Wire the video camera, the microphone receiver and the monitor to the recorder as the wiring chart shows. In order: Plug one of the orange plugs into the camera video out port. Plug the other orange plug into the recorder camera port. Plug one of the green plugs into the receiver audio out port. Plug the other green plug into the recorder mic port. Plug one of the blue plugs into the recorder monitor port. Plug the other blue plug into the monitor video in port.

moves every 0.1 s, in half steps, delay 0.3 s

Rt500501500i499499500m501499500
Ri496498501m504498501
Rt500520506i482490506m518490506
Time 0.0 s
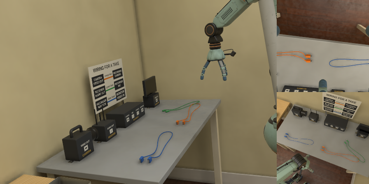C511 R597572646500600501425500434142t500418647i571541647m429541647e646469587

Rt500523506i482490505m518490505
Rt500519504i482490504m518490504
Rt500511501i482490502m518490502
Rt500508500i482490501m518490501
Rt500508499i482489499m518489499
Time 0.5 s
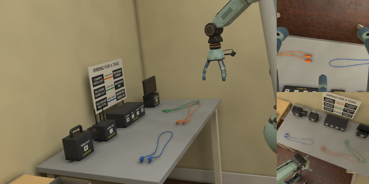C511 R597572645500600501425500434109t500438652i554532652m446532652e646469587

Rt500508499i482490498m518490498
Rt500510498i484490497m516490497
Rt500511497i486492497m514492497
Rt500510496i487492497m513492497
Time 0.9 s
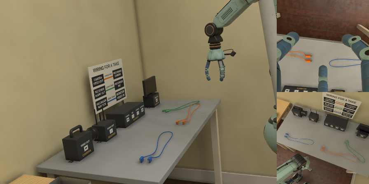C511 R597572645500600501425500434068t500450652i533519652m467519652e646469587

Rt500508496i488493497m512493497
Ri490494497m510494497
Rt500502499 B504499500
B513498500
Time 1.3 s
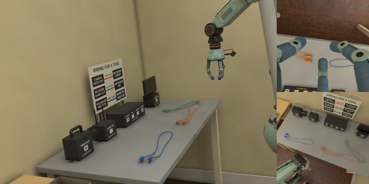C511 R597572645500600501425500434032t500463648i515509649m485509649e646469587

B526496500
B539494500
B550492500
B556491500
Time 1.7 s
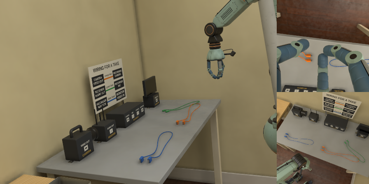C511 R595572648499600501425500434019t500466647i508504647m492504647e644469592

B559491500
B560491500
B558491500
B552492500
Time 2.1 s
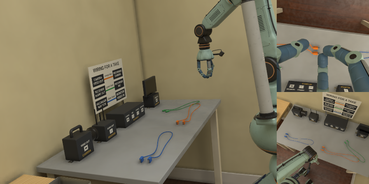C511 R582572668499600501425500434019t500466647i508504647m492504647e630469612

B544494500
B533495500
B521497500
B508499500
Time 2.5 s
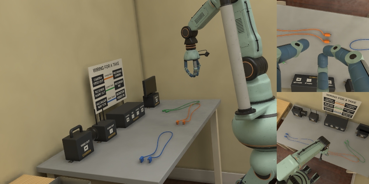C511 R569572689500600500425500434019t500466647i508504647m492504647e617469632

hold
hold
hold
hold
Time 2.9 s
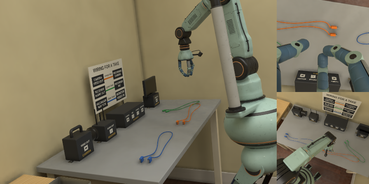C511 R564572696500600500425500434019t500466647i508504647m492504647e614469637

hold
hold
hold
R496510500496506498500
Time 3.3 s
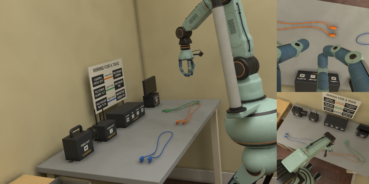C511 R565572695500600501425500434019t500466647i508504647m492504647e614469637

R490522501490514499500
R482540504482524498500
R474556504476532496500
R470566505469538495500
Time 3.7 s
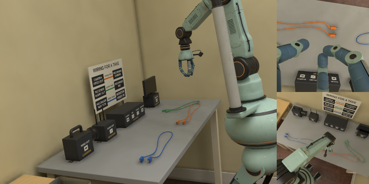C511 R564574695500600498423499437019t500466647i508504647m492504647e612470639

R470570505467542495500
R470570505467542495500
R472570503467542495500
R472570503469542495500i499500500m501500500
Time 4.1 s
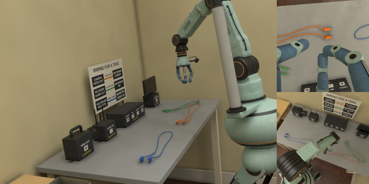C511 R558586695500598478409491460019t500466647i508504647m492504647e600477656

R470572503470544497500
R470570503468542497500
R472572505467542495500
R472572503469542495500
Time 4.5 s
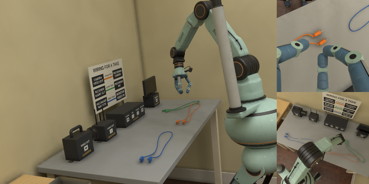C511 R551601695494589456401489493018t500466647i508504647m492504647e590489673

R474570502472540497500
R480564500478530498500
R488558499486522499500
R494542501494512501500
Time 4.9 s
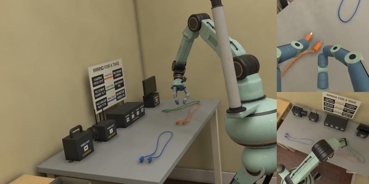C511 R545617696480577439404496527018t500466647i507504647m493504647e585505688

R500528500
R500514500
hold
hold
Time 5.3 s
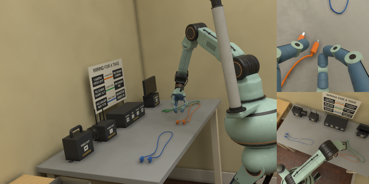C511 R542628696472570435408500540018t500466647i507504647m493504647e583513693

hold
R498506498
R496516496
R491528495500498498500
R489536493
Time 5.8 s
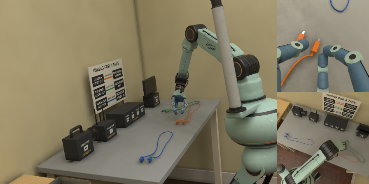C511 R542629696472571435408500540018t500466647i507504647m493504647e582514694

R489538493500498500500
R493536493
R495532494
R498528496
